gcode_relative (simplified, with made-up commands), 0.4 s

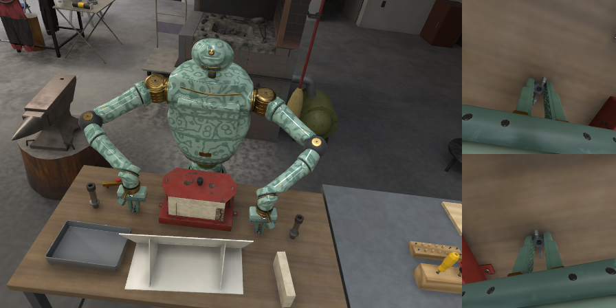R 448 -268 14, 0 0 -100, 5 -100 0, 17. L 486 278 14, 0 1 -100, 7 -100 -1, 17. Base. Camera 1342 89 1108, -78 2 -63, -6 99 10

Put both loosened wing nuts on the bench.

T1 G91 G1 X0.0 Y0.0 Z0.0 A0.0 B0.0 C0.0 S57.1
T2 G91 G1 X0.4 Y0.6 Z0.0 A0.0 B0.0 C0.0 S50.0
